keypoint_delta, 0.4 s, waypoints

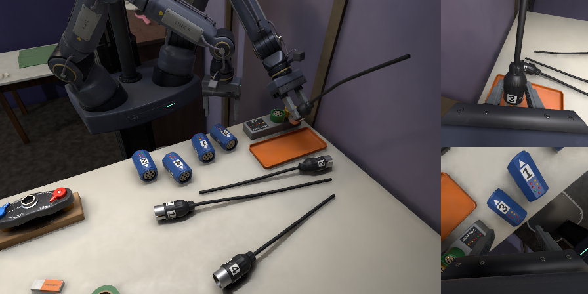R 7 557 776, 0 100 -3, -98 0 18, 81. L 248 522 737, 47 66 -58, -79 3 -61, 41. Camera 646, 0 67 74, 100 -1 0

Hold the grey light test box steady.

R514499473513496510542496583 L500510580547441490485444442
